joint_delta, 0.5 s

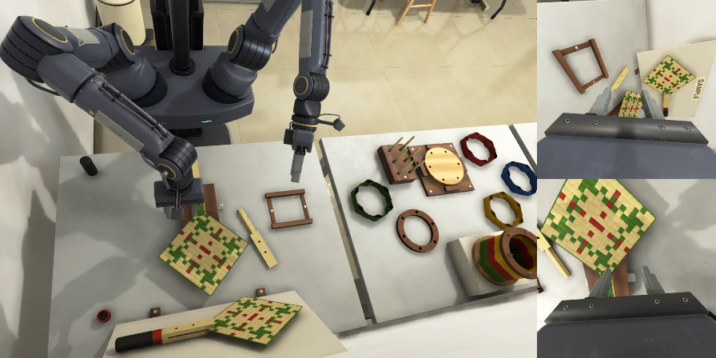R joints -3 46 31 88 -52 63 -125, 528 -51 96, 17 -1 -98, -2 -100 1, 54. L joints -6 3 -13 121 7 10 47, 496 247 193, 71 -17 -68, 62 -31 72, 54. Torso joints 435. Base. Camera 835 -40 942, -39 25 -88, 20 96 19

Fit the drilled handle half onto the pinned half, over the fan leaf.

R575467438536328319544500 L185786218369160467724500 B500500500
